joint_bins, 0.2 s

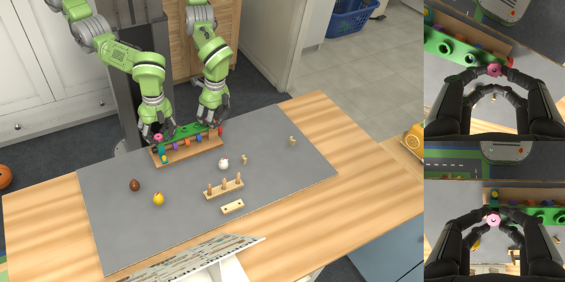R joints -17 -28 80 52 48 -132 -28, 446 -89 111, 0 0 -100, -6 100 0, 17, tips 18 -16 146, 18 16 147, -18 16 146, -18 -16 146. L joints -16 -19 67 62 54 -141 4, 458 93 111, 0 0 -100, -40 92 0, 19, tips 19 17 145, 18 -18 145, -18 -6 141, -18 4 141. Torso joints 758. Base. Camera 1131 -249 869, -59 30 -75, 43 90 2

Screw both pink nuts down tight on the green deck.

128 128 128 128 128 129 128 33 128 128 128 128 128 128 128 128 128 128 128 128 126 131 123 131 129 126 101 8 128 128 128 128 128 128 128 128 128 128 128 128 129 128 128 128
